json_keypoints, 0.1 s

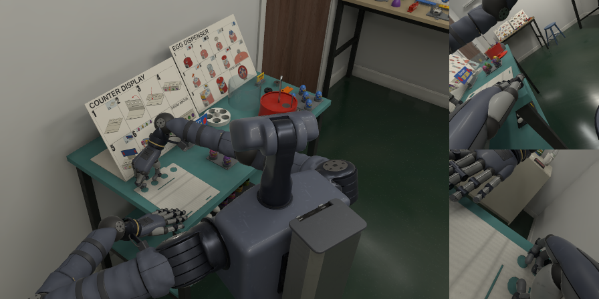R 607 81 810, 0 2 -100, -29 96 2, 15, tips 17 26 107, 17 68 107, 6 44 74, -10 40 66, -22 39 60. L 374 142 783, -3 -27 -96, -28 93 -25, 28, tips 55 -104 74, 26 -141 101, 5 -153 102, -18 -145 97, -40 -123 85. Base. Camera -496 493 1914, 65 -42 -64, -54 -84 1
{"right": {"points": [607.2, 78.7, 930.1, 611.7, 63.7, 809.9, 601.6, 97.5, 810.5], "thumb": [17.5, 25.7, 106.7], "index": [17.2, 68.3, 107.4], "middle": [6.0, 43.6, 74.2], "ring": [-10.0, 40.2, 66.2], "little": [-21.7, 38.7, 59.7]}, "left": {"points": [377.7, 174.1, 898.9, 367.6, 164.7, 777.3, 380.9, 119.9, 789.2], "thumb": [55.5, -103.7, 74.0], "index": [26.3, -140.7, 100.6], "middle": [4.8, -153.2, 102.1], "ring": [-17.8, -145.2, 97.3], "little": [-39.7, -123.1, 85.1]}, "base": [0.0, 0.0, 0.000]}

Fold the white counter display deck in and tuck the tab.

{"right": {"points": [606.5, 79.4, 927.0, 611.0, 64.3, 806.7, 600.9, 98.2, 807.3], "index": [17.2, 68.4, 107.5], "ring": [-10.0, 40.3, 66.4], "little": [-21.4, 38.6, 59.6]}, "left": {"points": [375.2, 174.6, 889.9, 364.4, 165.4, 768.3, 378.0, 121.1, 779.8], "thumb": [55.5, -103.7, 73.9], "index": [27.1, -143.4, 96.9], "middle": [4.9, -152.5, 102.5], "ring": [-17.8, -144.4, 97.1], "little": [-40.1, -123.9, 84.3]}, "base": [0.0, 0.0, -0.001]}
